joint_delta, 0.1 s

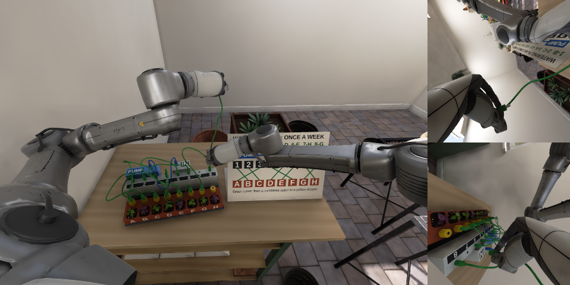R joints 83 22 -102 80 -5 28 22, 550 234 212, 32 66 -68, -85 51 10, 0, tips 17 40 133, 17 62 135, 7 48 68, -11 47 60. L joints 34 64 -27 138 20 -60 -16, 640 265 464, 89 32 -32, -35 93 -7, 0, tips 18 -39 122, 19 -60 123, 7 -49 67, -11 -47 60. Torso joints 809. Base. Head 24 42. Camera 133 37 714, 68 30 -67, 41 -91 0

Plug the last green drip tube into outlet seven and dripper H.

R463491494542475409495501t505540478i508462476m500500500r500500500 L434427476473351485518500t504478489i504520487m500500500r500500500 B500500500 E500500
